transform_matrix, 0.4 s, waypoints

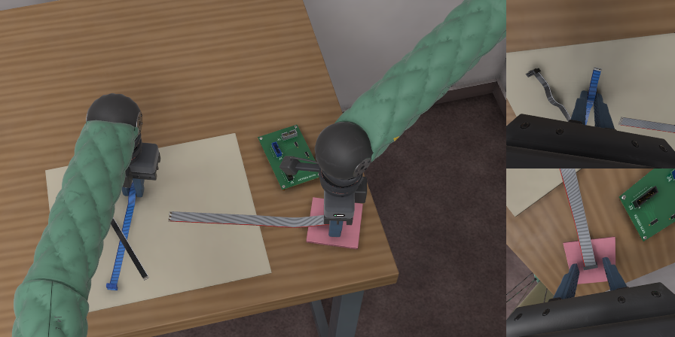R 574 -102 26, 0 0 -100, 64 -76 0, 44. L 883 94 16, 0 0 -100, -80 -60 0, 14. Camera 163 498 1308, 38 -38 -84, -73 -69 -2
right matrix: 0.765 0.645 0.002 0.574 0.645 -0.765 0.005 -0.102 0.005 -0.002 -1.000 0.026; gripper: 0.044
left matrix: 0.598 -0.802 0.000 0.883 -0.802 -0.598 0.003 0.094 -0.002 -0.002 -1.000 0.016; gripper: 0.014

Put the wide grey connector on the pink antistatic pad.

right matrix: 0.764 0.645 -0.007 0.574 0.645 -0.764 0.003 -0.102 -0.003 -0.007 -1.000 0.028
left matrix: 0.605 -0.796 -0.004 0.883 -0.796 -0.605 0.000 0.094 -0.002 0.003 -1.000 0.017; gripper: 0.013
